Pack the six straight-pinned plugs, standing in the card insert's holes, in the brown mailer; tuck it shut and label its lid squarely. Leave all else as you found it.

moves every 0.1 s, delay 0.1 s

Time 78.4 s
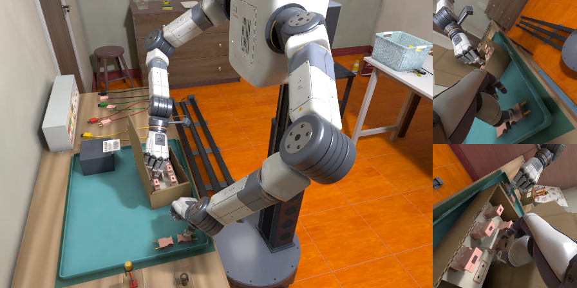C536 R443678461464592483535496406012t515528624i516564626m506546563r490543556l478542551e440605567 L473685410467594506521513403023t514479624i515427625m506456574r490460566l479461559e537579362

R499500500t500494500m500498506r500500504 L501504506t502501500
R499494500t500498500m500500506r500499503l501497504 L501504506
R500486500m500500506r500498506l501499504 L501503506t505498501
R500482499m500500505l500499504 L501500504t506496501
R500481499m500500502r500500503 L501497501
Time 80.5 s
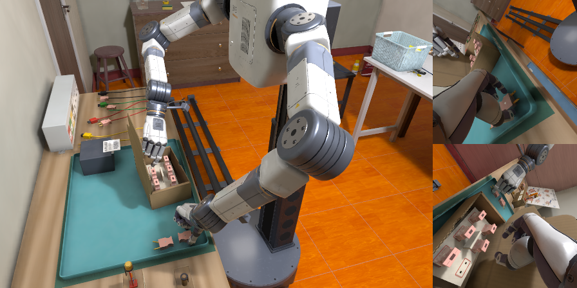C536 R443663461464592483535496406020t515523624i516571626m507543575r490540566l479539559e436598569 L476688405469595493522500403023t515480625i515427625m506456574r490460566l479461559e536576362

hold
hold
hold
R502499497500500499500t500498500i500501499 Lt500494500i500505500
R505498494501501497500
R510496492501502495500 Lt500494500i500505500
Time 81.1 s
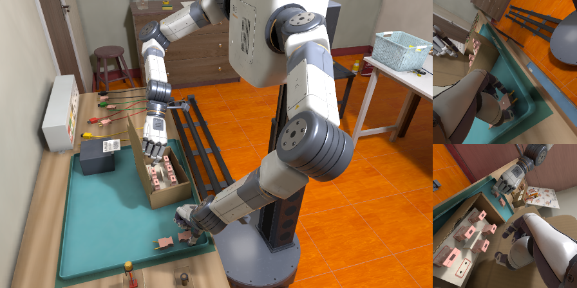C536 R443663461464592483535496406020t515523624i516571626m507543575r490540566l479539559e436598569 L476689405469595493522500403022t515479625i515428625m506456574r490460566l479461559e536576362

R514496491501503494500i499501500 Lt500495500i500505500
R519495490501503493500 Lt500499500i500501500
R523494489502503492500 Lt500494498i500506498m500500499r500500499
R524492488502504491500 Lt500489497i501511497m500500497r500500497l500500498
R523492486502504490500 L500499500t501485496i502515496
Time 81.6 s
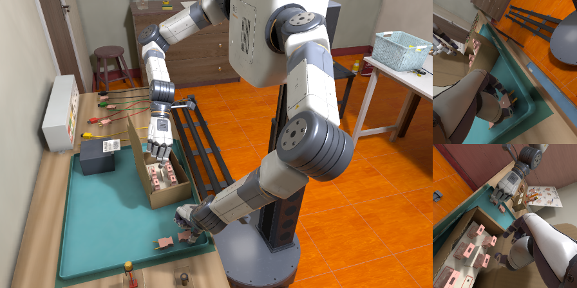C536 R453660455475596487529494405022t515521624i515573625m507543575r490540566l479539559e436601562 L476689405469595493522500403014t515473625i515432625m506456574r490460566l479461559e536576362

R519491484502504490500 L500492501500501503500m500500497r500500497l500500497
R515490482502504491500 L500485502501501506500m500500497r500500497
R512489479503504491500e497497475 L500486504501502512500m500500497r500500497l501499498
R510488477503504491500 L500492506501503516500m500500497r500500497l501499498
R506488475503504491500 L499496506500504519500
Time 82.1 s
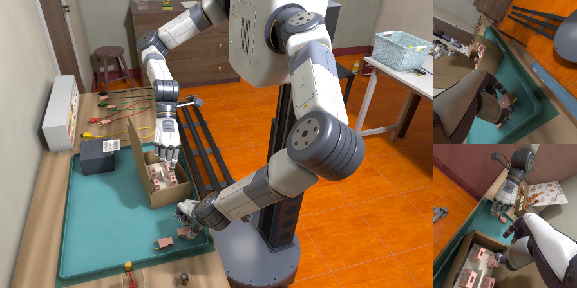C536 R461656448489599491522494403022t515521624i515573625m507543575r490540566l479539559e436602554 L476684406461592495521503402013t515473624i515433625m506456569r490460562l479460556e542576361

R503489474503504491500 L497495506498504520500m500500497r500500497l500500498
R502491473502504491500 L496491508497504520500
R502492473502504491500 L496487510496504520500t502485496m500500497r500499497l500500498
R503493474503504491500 L497483512495504520500
R504494474503504491500 L500479513494504520500m500499498l500499498
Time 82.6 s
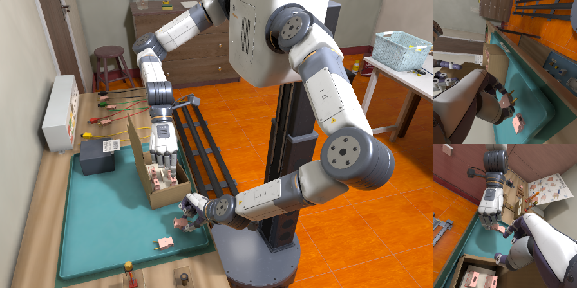C536 R464651435505600496514495401022t515521624i515573625m507543575r490540566l479539559e436601540 L473680410433574496512506401013t515473624i515433625m507456565r490460558l479460553e558586364

R506496476502504491500 L503474514494503520500
R507498480502503492500 L506472514495502520500m500499498r499499499
R508499484501503493500 L508472515496502520500
R507498487501503494500 L509474515496502519500
R506498490501502495500 L507480511497501516500t501486496r500498499e519502508
